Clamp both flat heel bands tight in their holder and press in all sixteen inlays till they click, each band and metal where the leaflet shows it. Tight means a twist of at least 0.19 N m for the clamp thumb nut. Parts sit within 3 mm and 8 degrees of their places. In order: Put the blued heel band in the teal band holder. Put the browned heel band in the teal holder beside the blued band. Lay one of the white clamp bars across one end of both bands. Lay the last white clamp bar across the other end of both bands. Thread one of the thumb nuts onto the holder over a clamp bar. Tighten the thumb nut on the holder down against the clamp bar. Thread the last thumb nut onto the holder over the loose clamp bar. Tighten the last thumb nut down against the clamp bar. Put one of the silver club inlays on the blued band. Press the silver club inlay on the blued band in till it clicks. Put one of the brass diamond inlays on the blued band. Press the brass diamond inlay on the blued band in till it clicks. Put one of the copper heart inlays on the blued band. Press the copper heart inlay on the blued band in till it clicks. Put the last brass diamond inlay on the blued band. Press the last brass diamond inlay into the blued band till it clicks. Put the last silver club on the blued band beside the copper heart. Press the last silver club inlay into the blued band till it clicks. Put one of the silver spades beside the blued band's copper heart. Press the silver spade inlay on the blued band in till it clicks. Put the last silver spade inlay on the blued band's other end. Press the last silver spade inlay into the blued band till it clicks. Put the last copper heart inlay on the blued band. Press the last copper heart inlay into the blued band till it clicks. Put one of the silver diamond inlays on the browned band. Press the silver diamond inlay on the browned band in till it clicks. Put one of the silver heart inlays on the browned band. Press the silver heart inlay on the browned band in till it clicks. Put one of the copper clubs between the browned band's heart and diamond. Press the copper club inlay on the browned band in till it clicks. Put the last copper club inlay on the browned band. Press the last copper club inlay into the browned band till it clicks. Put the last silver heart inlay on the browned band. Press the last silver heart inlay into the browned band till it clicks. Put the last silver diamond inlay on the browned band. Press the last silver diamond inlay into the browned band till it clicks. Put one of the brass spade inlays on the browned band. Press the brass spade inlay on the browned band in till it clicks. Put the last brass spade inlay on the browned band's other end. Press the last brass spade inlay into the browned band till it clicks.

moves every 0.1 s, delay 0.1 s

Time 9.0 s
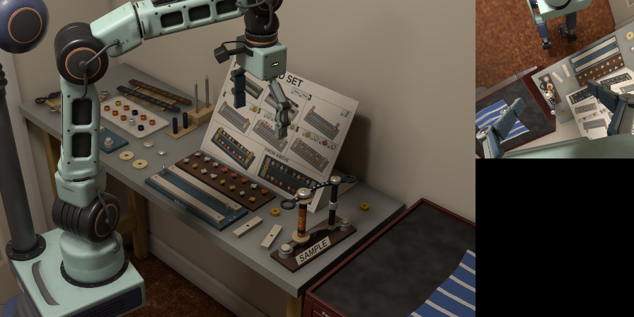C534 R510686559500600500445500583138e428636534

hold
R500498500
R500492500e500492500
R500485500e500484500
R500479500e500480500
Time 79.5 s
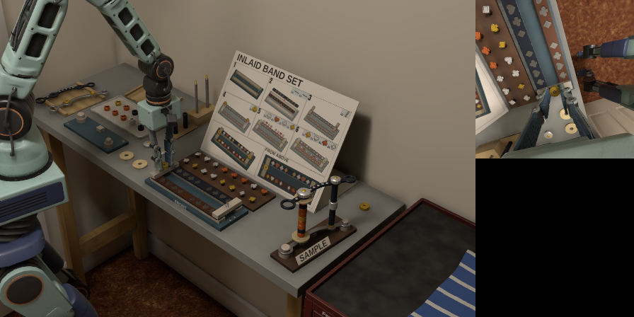C534 R449758628500600500420500440023e410615596

R500499501501554500500
R500499501501553500500
R501499501500553500500
R501499501500554500500
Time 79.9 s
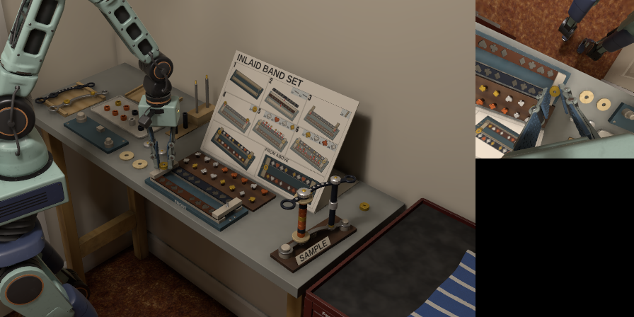C534 R449758628500600500402500518023e407615601

R501499501501554500500
R501499501501554500500
R501499501500553500500e492500514
R501499501500553500500
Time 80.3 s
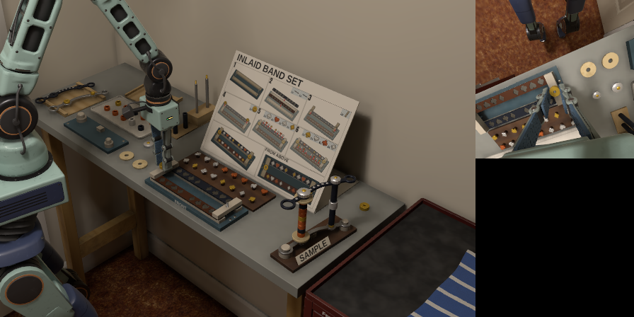C534 R448758628500600500447500585023e405615606

R501499501500554500500
R501499500501554500500
R501499500501553499500
R501499500500554499500
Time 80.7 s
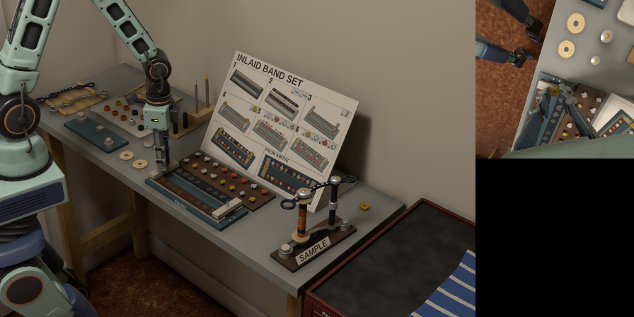C534 R448758628500600500525500597023e402615611

R501499500500554500500
R501499500500554500500
R501499500500554500500
R501499500500553500500
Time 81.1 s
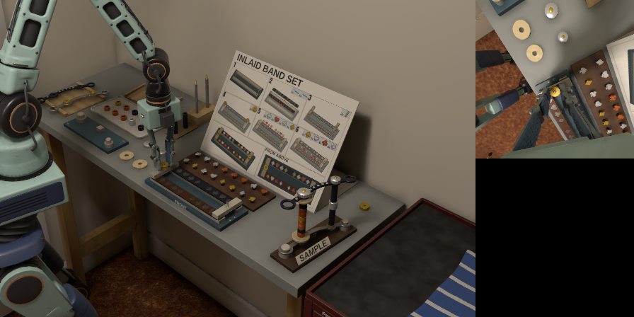C534 R449758628500600500589500547023e399616617

R500499500500553500500
R500499499500554500500
R500499499500554500500
R500499499500554500500
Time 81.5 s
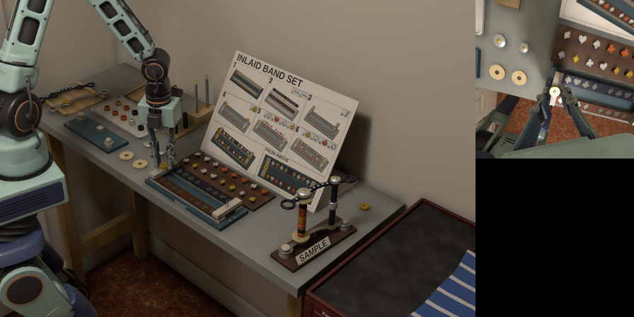C534 R449758628500600500594500467023e396617623

R500499499500553500500
R500499500500554501500
R500499500500545501500
R499499500500524500500
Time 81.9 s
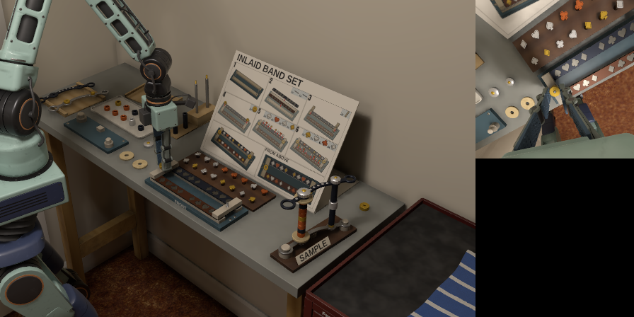C534 R449758628500600500541500409023e393620630

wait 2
R499499500500500500500
hold
R499499500500500500510
hold
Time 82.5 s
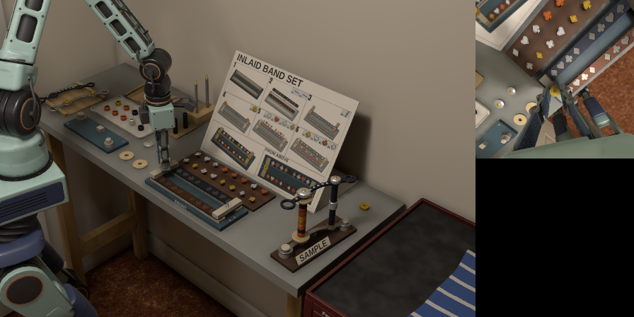C534 R449758628500600500529500404023e392621632

R500499500
hold
R500500500500491500500
R500500500500468500500
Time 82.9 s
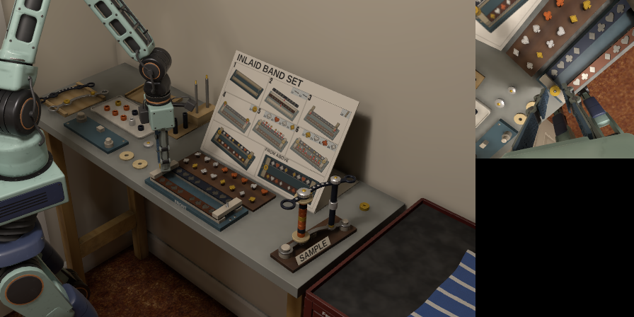C534 R449758628500600501529500404034e391621632

R500500499499450500500
R500500499499444500500
R500500500500443500500
R501500500500443500500
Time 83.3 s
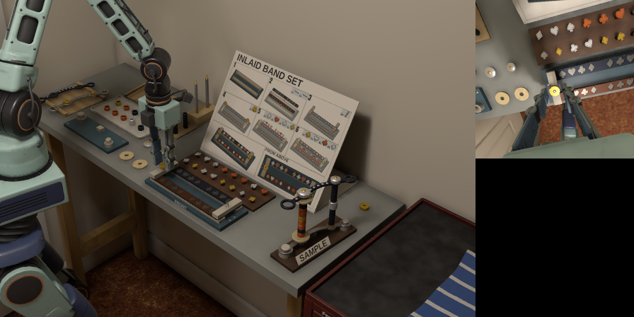C534 R449758627500600500581500442034e394619626

R501499500500443499500
R500499501500443500500
R500500500500442500500
R500500500500442500500
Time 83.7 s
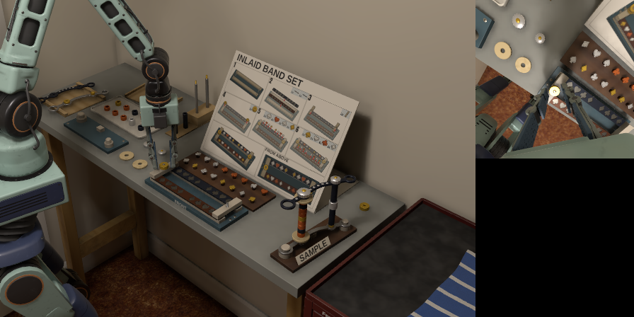C534 R449758628500600500597500525034e398616619

R500500500500443500500
R500500500500444500500
R500500500500443500500
R500500500500443500500
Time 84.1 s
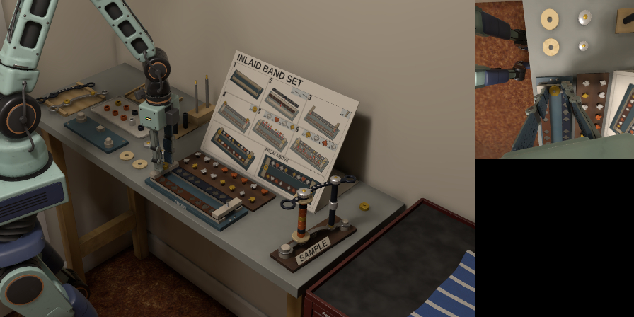C534 R449758628500600500542500591034e401615613

R500500500500443500500
R500500500500442500500
R500500500500443500500
R500500500499443499500
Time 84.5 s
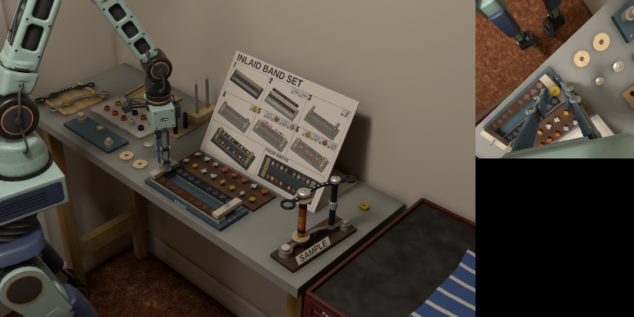C534 R449758628500600500457499590034e404615607

R500500500499443499500
R500500500500442500500
R500501500500443501500
R500501500499443500500
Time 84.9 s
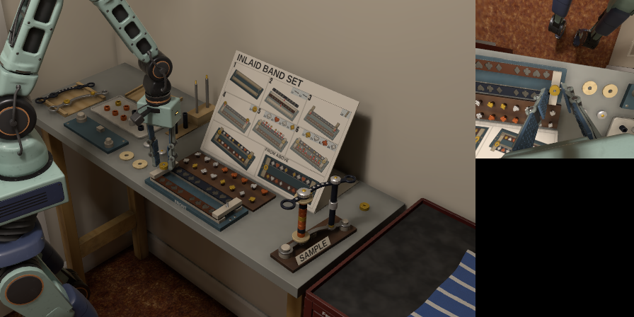C534 R449758628500600500403500524034e406615602

R500500500499443500500
R500500500500443500500
R500500500500442500500
R500500500500443500500
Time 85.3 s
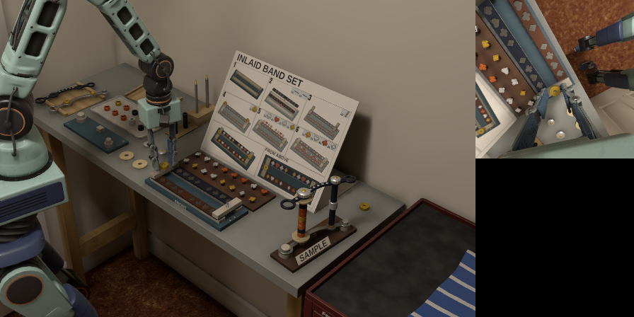C534 R449758628500600500419500441034e409615597

R500500500500443500500
R500501500500442500500
R500501500500442500500
R500500500500443500500
